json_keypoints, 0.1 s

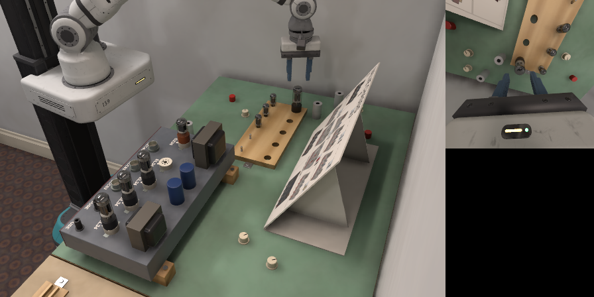R 647 320 142, 0 0 -100, -85 -52 0, 44. Base. Camera 1132 -745 795, -47 63 -62, 83 56 -6
{"arm": {"points": [646.4, 319.3, 261.6, 673.9, 336.6, 141.7, 619.2, 303.1, 141.4]}, "base": [0.0, 0.0, 0.000]}

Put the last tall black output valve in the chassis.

{"arm": {"points": [646.0, 318.9, 254.3, 672.7, 337.7, 134.4, 619.7, 301.3, 134.1]}}
